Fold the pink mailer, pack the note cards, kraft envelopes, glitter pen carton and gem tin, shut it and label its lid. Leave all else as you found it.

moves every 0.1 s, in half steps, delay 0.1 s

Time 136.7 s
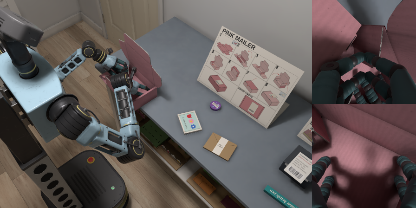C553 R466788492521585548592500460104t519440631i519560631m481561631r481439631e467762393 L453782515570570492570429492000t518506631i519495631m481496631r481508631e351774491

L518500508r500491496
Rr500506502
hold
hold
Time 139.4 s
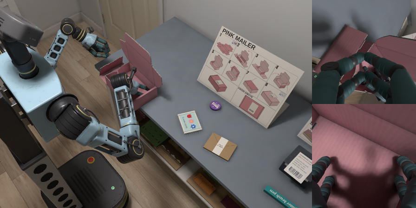C553 R466788492521585548592500460104t519440631i519560631m481561631r481440631e467762393 L429760531571570492570429492000t518507631i519494631m481496631r481509631e344772499

hold
hold
L470498510496508490500t500503501i500499500m500498501r500501501
L440496515494516480500t500524504i500477504m500476505r500522504
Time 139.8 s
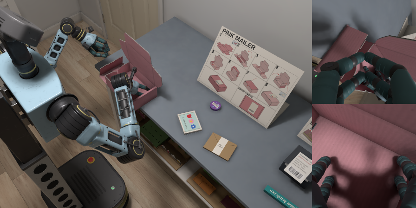C553 R466788492521585549592500461104t519440631i519560631m481561630r481440631e467762393 L428760531570570492570429492000t518507631i519494631m481496630r481509630e345772500

Rm500495502 L422504501492524474500t500546503i500452503m500451503r500544503
L422514479492526470500t500547499i500448499m500447499r500549499
Rr500509502 L437526451490526470500t500532496r500535497
L449534433490526470500m500481496
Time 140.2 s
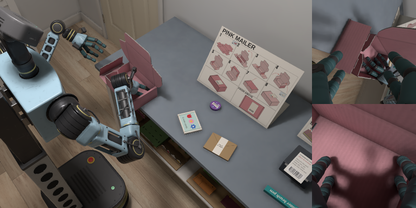C553 R466788492521585549592500461104t519440631i519560631m481561631r481440631e467762393 L417761530578559480558419487086t518553634i519451635m481451634r481550634e337772493

L457540423490526470500i500493498r500506498
L463546421490526470500t500501499i500498499
L475558432490526472500
Rm500494502r500509503 L487572448492524474500
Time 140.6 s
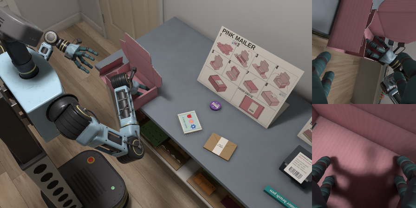C553 R466788492521585549592500461104t519440631i519560631m481561631r481440631e467762393 L410767518583543465541410485105t518561631i519439631m481440632r481560631e331772477

L507584468494516482500t500499500i500501500m500500499
L524586484
L548570497
L564550505
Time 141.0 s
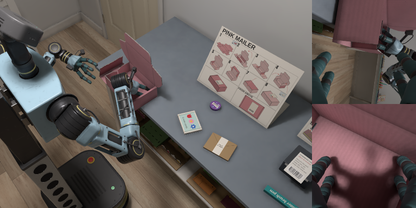C553 R466788492521585549592500461104t519440631i519560631m481560631r481440631e467762393 L412781513584533457529406485104t518560631i519440631m481440631r481560631e331772469

L566530509
L556516509
Rm500494502 L536500505502504502500
Rr500510502 L518490502500508502500
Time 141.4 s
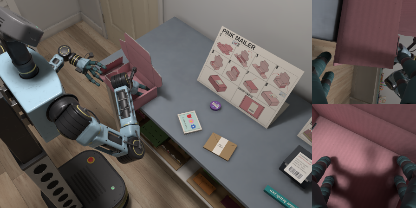C553 R466788492521585549592500461104t519440631i519560631m481560631r481439631e467762393 L420785514584533456530406485104t518560631i519440631m481440631r481560631e335773472

L504478502500514500500
L498472504500520500500
L496466504500526500500
L496464502500532500500t500499500i500501500m500503501r500498500e505498568
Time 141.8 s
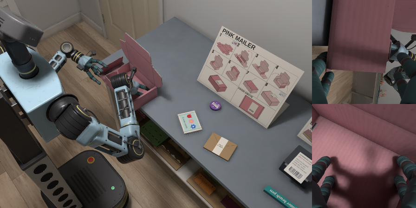C553 R466788492521585549592500461104t519440631i519560631m481561631r481440631e467762393 L421782514580534450529406482104t518560631i519440631m481440631r481560631e337774477

Rr500510502 L496464500500534500500m500501501r500499500e495494580
Rm500493502 L496466498500538500500t500499500i500501500m500502500e489486588
L498468496502540502500t500496501i500507502m500507502r500494502e486478602
L502472496504544502500t500491502i500515503m500515502r500486503e490470610
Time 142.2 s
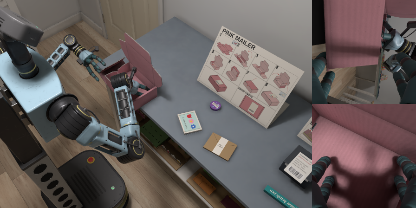C553 R466788492521585549592500461104t519440631i519560631m481561631r481440631e467762393 L420775513566534433524406476103t518558631i519439631m481443631r481558631e336772493

Rm500493501 L508474498504544504500t500487502i500523503m500521502r500479502e500466608
L516476500504540504500t500491502i500519503m500515502r500485502e512464600
L528478504506528504500t500493501i500519502m500512501r500488501e521466584
Rm500492502 L540480509506516502500t500499500i500510501m500503500r500497500e525468570
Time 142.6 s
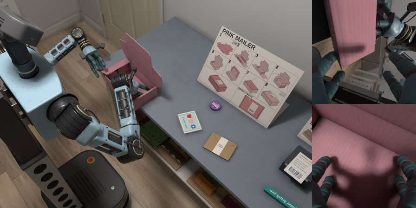C553 R466788492521585549592500461104t519440631i519560631m481561630r481440631e467762393 L422772513549537421520407468077t518546634i519453634m481461634r481540634e337767510

L548484511508506504500t500500498i500504499m500497498r500503498
L552486511508498504500i500500498m500495498r500505498
L558488511510490504500t500499498i500502498m500498498r500502498
L560490511510482506500t500496499i500506499m500502499r500498499
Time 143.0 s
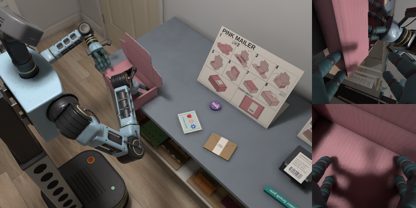C553 R466788492521585549592500461104t519440631i519560631m481561630r481440631e467762393 L429770515546541421521409465075t518546632i519454632m481459633r481542633e341764516

L560494511510474506500t500495499i500508499m500505499r500496499
L556498511510470506500t500500499i500500499m500496499r500503499
Rm500491503 L540498507508476504500t500502500m500494499
Li500496499m500493499
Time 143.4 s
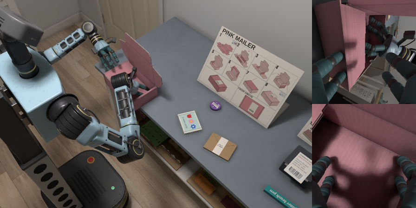C553 R466788492521585549592500461104t519440631i519560631m481561630r481440631e467762393 L438769517554547430530412463069t518543631i519458631m481459631r481541632e345763517

Lm500496500
Lm500498500
Rr500511503 L502502498500498498500
Lr500501500
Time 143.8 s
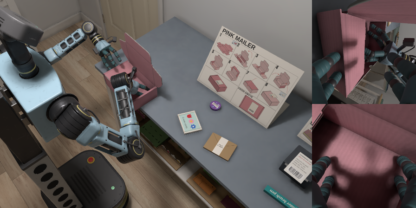C553 R466788492521585548592500460104t519440631i519560631m481561631r481440631e467762393 L440769518557549433532413463074t518545631i519454630m481453631r481544631e346763517

Li500500501m500501500
hold
Rm500491503 L504502498506496502500t500498500i500505501m500505501r500496500
L510504500520490504500t500494500i500512500m500511501r500490500
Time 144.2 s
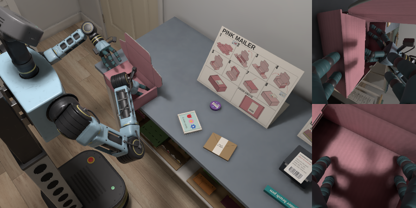C553 R466788492521585548592500460104t519440631i519560631m481561631r481440631e467762393 L440769518557548434531412463074t518544631i519454631m481453631r481544631e345764517

L516506500532484505500t500494500
Rm500490502 L518506500538480505500t500494500i500510500m500510500r500492500
L518506498540480505500t500493499i500509499m500510499r500492499
L518506498540480505500t500499500i500497500m500502500r500503500
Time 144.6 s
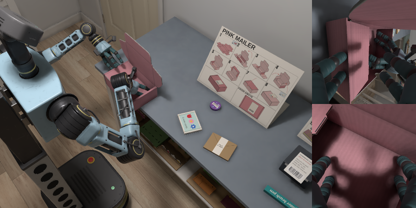C553 R466788492521585548592500460104t519440631i519560631m481560631r481440631e467762393 L442770518561560448537421452056t518538631i519466631m481461631r481535631e344763517

Rr500511502 L520504500542480505500t500499500i500497500m500502500r500503500
L520506500542478505500t500501500
L520506500542478505500t500498500i500501500m500504500r500499500
L520506498540478503500
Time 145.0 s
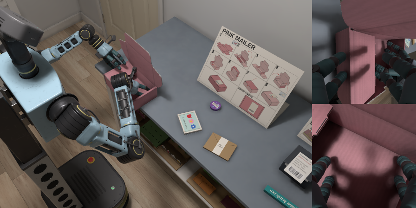C553 R466788492521585548592500460104t519440631i519560631m481560631r481440631e467762393 L445772519563572471546435440055t518536631i519464631m481463631r481536631e342763518

L520506498538480501500t500498500i500504500r500496500
L518510500532484499500t500495500i500509499m500509499r500491499
Rr500512503 L516512502528488496500
L516516502526488496500t500501500i500498500m500503500r500501500
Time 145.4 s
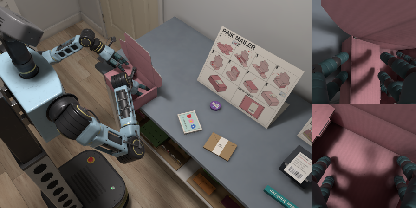C553 R466788492521585548592500460104t519440631i519560631m481560631r481440631e467762393 L448773520565576493553448433046t518532631i519470631m481466631r481530631e343763517

Rm500490502 L514516502526490496500t500502500i500496500m500501500
L514516500526492498500
L512514502528494502500t500499500i500499500m500502500r500501500
L512514502528494504500t500499500
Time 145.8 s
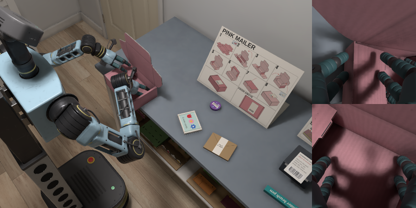C553 R466788492521585548592500460104t519440631i519560631m481560631r481440631e467762393 L450776521566575507556458429049t518533631i519468631m481466631r481532631e344764516

L510514502528494506500t500498500i500503500m500503500r500497500
L508516502528496508500t500494499i500510499m500510499r500490498
L506518502528498510500t500490498i500516497m500516497r500484497
L506520502526498512500t500488497i500519495m500521495r500480495
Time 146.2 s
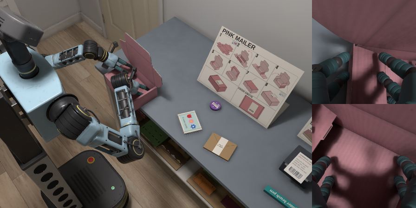C553 R466788492521585549592500460104t519440631i519560631m481560631r481440631e467762393 L451778522562575521560472425040t519529630i519473630m481469631r481529630e346765515

Rm500490503 L504524504526498514500t500494499i500511497m500515497r500486497
L502534504528500518500t500496499i500511497m500515496r500486496
L500536504524500518500
L500526502516500512500t500498499e508498504
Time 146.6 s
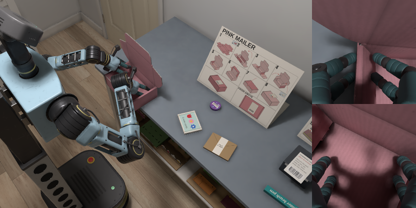C553 R466788492521585549592500461104t519440631i519560631m481558632r481443632e467762393 L451782523556576533562489422021t519520629i519482628m481480629r481517628e349765515

Rr500507502 L500516500
Rm500493501r500506501 Lt500499500i500506498
Rm500494501r500505501
Rm500495501r500504501
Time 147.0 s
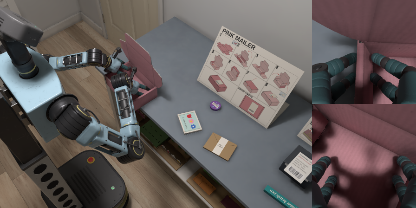C553 R466788492521585549592500461104t519440631i519560631m481558632r481444632e467762393 L451783523553576538563495422019t519518628i519483628m481482628r481517628e350765515

Rr500503501
Rm500496501r500502501 L498506502504500504500t500502501i500502500m500503500r500497500
L498506502508500508500t500505502i500496502m500497502r500503502
Rm500497501r500501501 L496510504t500506503i500492503m500493503r500507503
Rr500500501 L496512506t500505502i500492503m500493503r500506503
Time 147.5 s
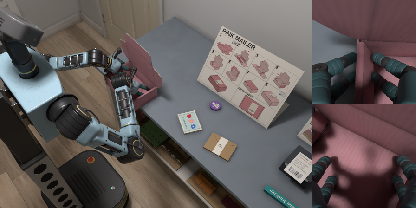C553 R466788492521585549592500461104t519440631i519560631m481557632r481443632e467762393 L451784523551576539563498422023t519521630i519482629m481481629r481520629e351765515

Rm500499501 Lr500505502
Rr500499500 Lr500503501
Rm500500501 L498502502i500499500
Rr500498499 Lt500495500i500505500m500505500r500499500
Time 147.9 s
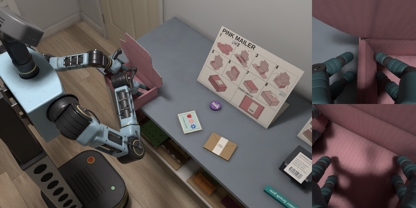C553 R466788492521585549592500461104t519440631i519560631m481557632r481443632e467762393 L450785524550577540563500422033t519525631i519475631m481475631r481528632e351765515

Rm500501500r500497499 Lr500498499
Rm500502500r500496499 Lt500495500i500506500m500506500
Rm500502499 Lt500495500i500506500m500505500r500498499
Rm500503499r500495499 Lt500501500i500506500m500505500r500499500
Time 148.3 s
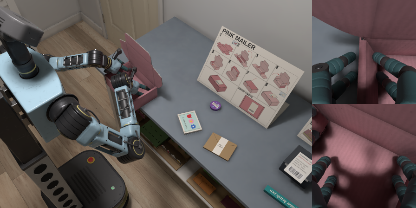C553 R466788492521585549592500460104t519440631i519560631m481557632r481443632e467762393 L450785524550577540563500422024t518520631i519480631m481480631r481529631e350765515

Rr500494498 Lt500501500i500505500m500505500
Rm500504499 Li500506500m500505500
Rm500504499r500495498 Li500505500m500505500
Rm500504499r500496499 Li500506500m500505500
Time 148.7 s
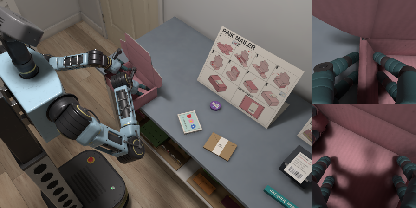C553 R466788492521585548592499461104t519440631i519560631m481558631r481440631e467762393 L450785524550577540563500422018t519521631i519487631m481486631r481529632e350765515

Rm500504499 Li500501500m500506500
Rm500504499 Lt500493498i500509496m500508496r500489497
Rm500504499r500499500 Lt500482493i500524486m500523487r500473490
Rm500504499 Lt500474487i500536475m500535475r500460481
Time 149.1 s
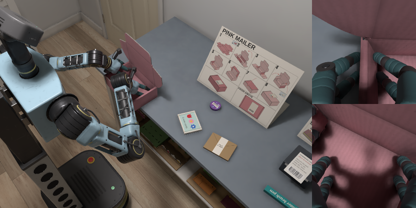C553 R466788492521585548592499461104t519440631i519560631m481559631r481437630e467762393 L450785524550577540563500422015t519520631i519489631m481489631r481528631e350765515

Rr500500501 Lt500473486i500537473m500537473r500458479
Rr500501501 Lt500474487i500537473m500536473r500460480
Rm500504500 Lt500476488r500463481
Rr500503501 Lt500480490i500532476m500532476r500478488
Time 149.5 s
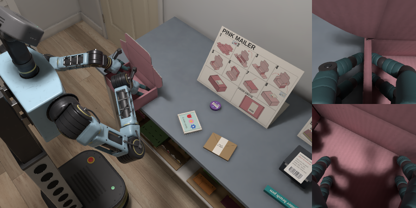C553 R466789492521585548592500461104t519440631i519560631m481562630r481437630e467762393 L450786525550577540563500422003t519514628i519495629m481494629r481513628e350765515

Rr500503501
Rm500499500r500504501
Rm500499500
Rm500498501r500504502
Rm500497501r500505502 L502498494502500496500t500484493i500526482m500526482r500484493
Rr500506502 L502502492506500490500t500487495i500522486m500522486r500488496
Rm500496501 L502504492512502484500t500489496i500519488m500519488r500492497
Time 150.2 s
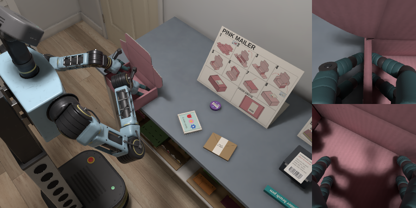C553 R466789492521585549592500461104t519440631i519560631m481563630r481437631e467762393 L450786525550576541563500422003t519514628i519495629m481494629r481514628e350765515

Rm500495502r500507502 L502508492514502480500t500490497i500517490m500517490r500494498
Rm500494502 L502512492514502480500t500491497i500516491m500515492r500496499
Rm500493502 L504514492512500482500i500515492m500513493r500496499
Rm500492502r500507502 L504520492510500486500i500514492m500512494r500497499
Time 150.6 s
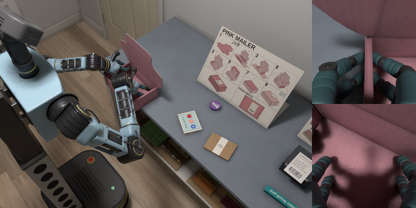C553 R466788492520585549592500461104t519440631i519560631m481564630r481438631e467762393 L450786525557568546562500422004t519515630i519495629m481495628r481515628e346765514

Rm500491502 L504526494t500492497i500513493r500492497
Rr500508502 L504528494m500512494r500493497
Rm500490503 L504528496i500512493
Rm500490503 L504528496t500493497
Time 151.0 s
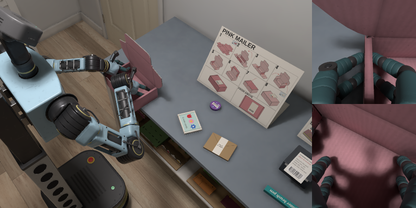C553 R466788492521585549592500461104t519440631i519560631m481563630r481438631e467762393 L450786525558568545562500421005t519515629i519494629m481494628r481515628e346765514

Rm500489503r500509502 Lm500512495r500494498
hold
Rm500488503
Rr500510502
Rm500488503
R502508500m500487503 L504524496510498490500
R502498500r500511502 L502514496504496496500e496502498
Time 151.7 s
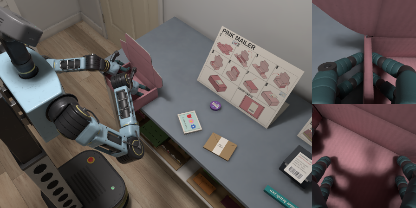C553 R466789492521585549592500461104t519440631i519560631m481562630r481438630e467762393 L450786525558569544561499421005t519515629i519494629m481494629r481515628e346765514

R502482500t500507501i500494500m500486502r500513502 L502504494498496504500
R504444502t500513501i500488500m500486501r500515501 L502500494496498508500
R506406504t500512500i500488500m500490499r500511500e523478534 L502498494494498508500
R508378504t500511500i500489500m500492499r500509499 L500498498496500506500i500511495m500511495
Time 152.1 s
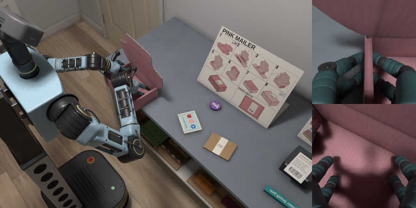C553 R466786492521585548592500461092t519446632i519555631m481551632r481449632e467762394 L450786524554572543562500422004t519515629i519495628m481494629r481515628e348765515

R512372500t500511499i500489499m500491499r500509499
R530380484t500501500i500497500m500498500r500502500
R551396465t500506500i500490500m500491500r500509500 L500500498
R573414445t500501500i500498500m500499500r500502500 L514500500500498500500
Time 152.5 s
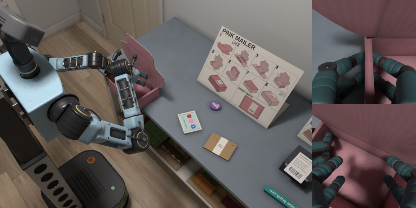C553 R469766492521585549592500461068t519459631i519543631m481542631r481459631e472757401 L450786524553574541562500422005t519515629i519495628m481495629r481516629e349765515

R581432437t500507500i500491500m500492500r500509500e537468457 L532500501t500495499i500508497m500507497r500495498
R563456451t500501500i500499500m500499500r500501500 L554500505500496500500t500497500i500506498m500504498r500497499
R536478471t500505499i500492499m500492499r500507499 L570500505500496500500
Rt500499500i500501500m500501500r500497500 L582500507500496500500t500496499
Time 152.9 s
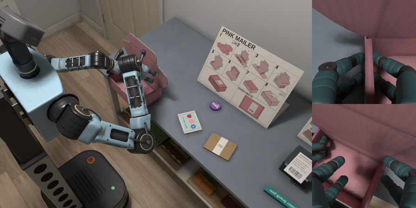C553 R481754483520585549592500461058t519462631i519537631m481537631r481465631e478752395 L456786525552574542563500423005t519516630i519495629m481495629r481517629e356765514

R502498496t500499500m500502500 L588500507500496500500
L588500509500496500500t500494498i500507496m500507496r500495498e586484489
L582500507500496500500t500493497i500509495m500508495r500493497e580480491
L572500507500496500500t500492497i500510495m500510495r500491497
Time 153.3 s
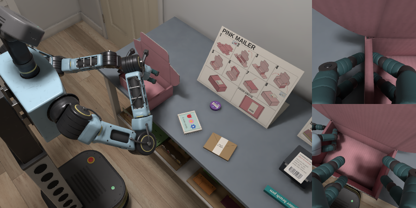C553 R482753483521585549592500461059t519462631i519537631m481537631r481463631e478751395 L469786526551574544565500424005t519516630i519495629m481494629r481517629e367764512

L560500505
L538500503r500492497
Lt500495498i500508496m500507496r500494497
L506498500500500498500t500498499i500503499m500502499r500498499
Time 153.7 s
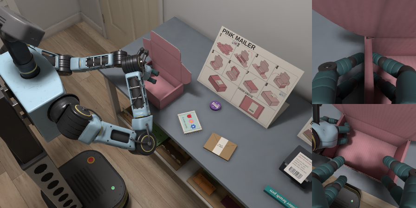C553 R482753482521585549592500461059t519462631i519538631m481538631r481462631e478752395 L480786527550574545567500425005t519515629i519495629m481495629r481516629e378761510

L500494500502500496500t500501500i500499500m500499500r500501500
L498484498t500503500i500497500m500497500r500503500
L496470496504500494500t500501500i500499500m500499500r500501500
L490446494t500502500i500498500m500498500r500502500
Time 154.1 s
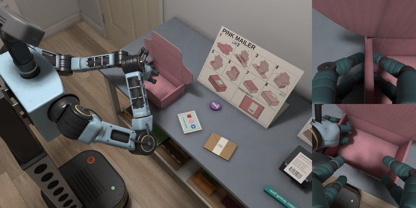C553 R482753482521585549592500461059t519462631i519538631m481538631r481462631e478752395 L480785527551573545566500425008t519517629i519493629m481493629r481518629e378761510

L486426490t500506501i500491501m500492501r500506501
L478412486502500498500t500508501i500482502m500482502r500509502e510486512
L476408482502498498500t500507501i500483502m500483502r500507502e510486514
L480430486t500505501i500488501m500487501
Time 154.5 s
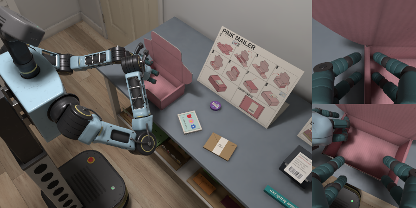C553 R482753482521585549592500461059t519462631i519538631m481538631r481462631e478752395 L478775526552572546566500425022t519523630i519485630m481485630r481523629e378760511

Li500493500r500502500
Lr500502500
Li500498500m500498500
hold
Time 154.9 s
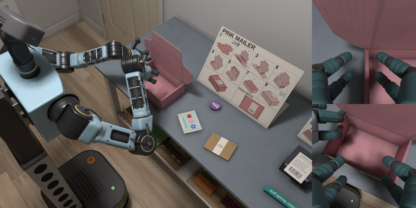C553 R482753482521585549592500461059t519462631i519538631m481538631r481462631e478752395 L476767524552571547567500426039t519528631i519473631m481473631r481527630e379759512

hold
hold
hold
L496496498
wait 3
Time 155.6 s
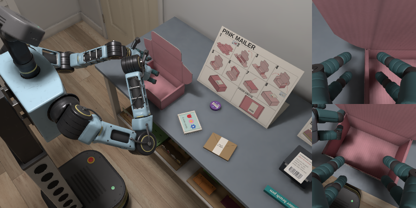C553 R482753482521585549592500461059t519462631i519538631m481538631r481462631e478752395 L476766524552571547567500426039t519528631i519472631m481472631r481528631e379759512

hold
R498494500 L498496500
R498482500e500484500 L498484500e498484500
R498466500e500466500 L498466500e498466500
R498448498e500450500 L498448500e500450500
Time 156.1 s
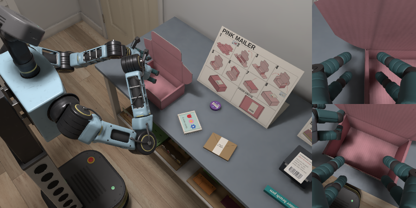C553 R482752483521585549592500461059t519462631i519538631m481538631r481462631e478751395 L476765524552571547567500426039t519528631i519472631m481472631r481528631e379759512

R496434498e502442504 L496434498e502442502
R496430498e504438506 L498430498e504440502
R498434500e502440504 L498434500e502442500
R498440500e500442502 L498440500e500442500
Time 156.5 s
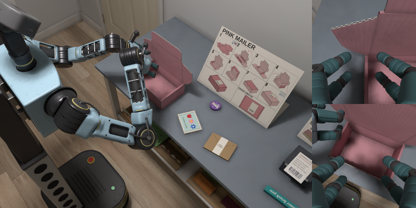C553 R482741482521585549592500461059t519462631i519538631m481538631r481462631e478742395 L476754524552571547567500426039t519528631i519472631m481472631r481528631e379750512

R498442500e500442500 L498442500e498444500
R498450500e498446496 L498448498e496444500
R498464500e496454492 L498462498e494454500
hold
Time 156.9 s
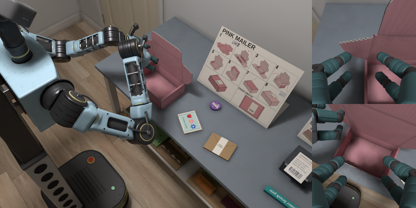C553 R482732483521585549592500461059t519462631i519538631m481538631r481462631e478731395 L476745524552571547567500426039t519528631i519472631m481472631r481528631e379738512

L498492500
R498496498
hold
hold
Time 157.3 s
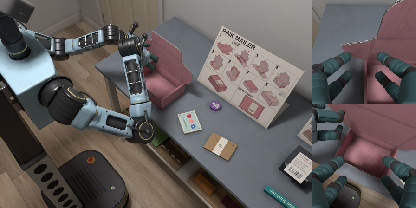C553 R482731482521585549592500461059t519462631i519538631m481538631r481462631e478729394 L476744524552571547567500426039t519528631i519472631m481472631r481528630e379737512

hold
R522524480492490500500 L464502523500512502500
R549550461486480500500 L431508549498524504500
R569570447480472502500 L405512570498532506500
R575576441478470502500 L395512578498534506500e373494560
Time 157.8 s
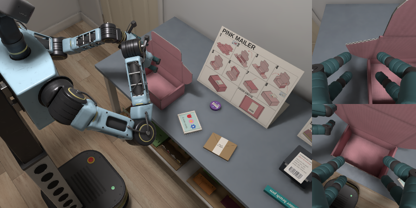C553 R487736479517587546594499467059t519462631i519538631m481538631r481462631e479729388 L470745528555572542561500421039t519528631i519472631m481472631r481528631e369738517

R579576439476470502500 L393514578498534508500e369482558
R581578439476470500500 L393514578498536508500
R581578439476468500500 L393514578496536510500
R579578437478468500500t500494500i500506500m500506500r500494500 L393512578496536510500
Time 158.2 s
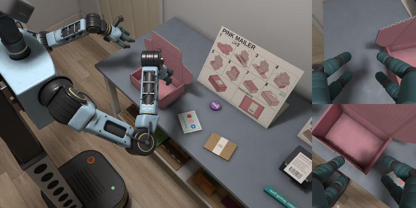C553 R498747470510592538598497482059t519462631i519538631m481538631r481462631e479727381 L455747539559575532547501412039t519528631i519472631m481472631r481528631e352736524

R579578437478470502500t500482500i500518500m500518500r500482500 L393512578498536508500
R579578437476470502500t500481500i500520500m500520500r500480500 L393512578498536508500
R579578437476470502500t500486500 L395512578498534508500
R579578439476468500500 L395510578496534508500
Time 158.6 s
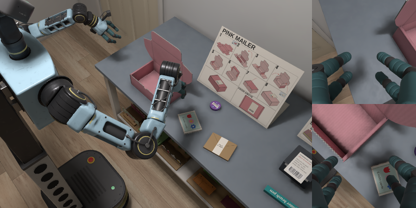C553 R511761460503596527600497500087t519447631i519551632m481551632r481449632e481725377 L438750552560578518527501404039t519528631i519472631m481472631r481528631e332728529

R577578439476468500500 L395510578498526506500
R575574443478470500500 L401510574498520504500
R561562451482478500500 L429506553
R547546463488486498500 L460504527
